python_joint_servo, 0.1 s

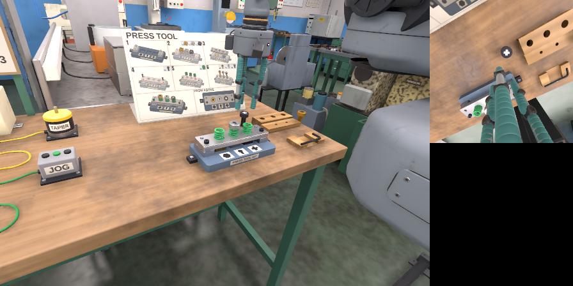R joints -29 42 41 102 -11 43 -39, 568 -9 105, 0 0 -100, 25 -97 0, 40. Torso joints 843. Camera 49 396 335, 74 -45 -50, -48 -87 7
arm.servo_j([-0.510, 0.735, 0.709, 1.786, -0.195, 0.756, -0.677])
arm.gripper.move(0.040)
torso.move(0.843)

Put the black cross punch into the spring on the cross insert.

arm.servo_j([-0.428, 0.683, 0.806, 1.650, -0.201, 0.795, -0.712])
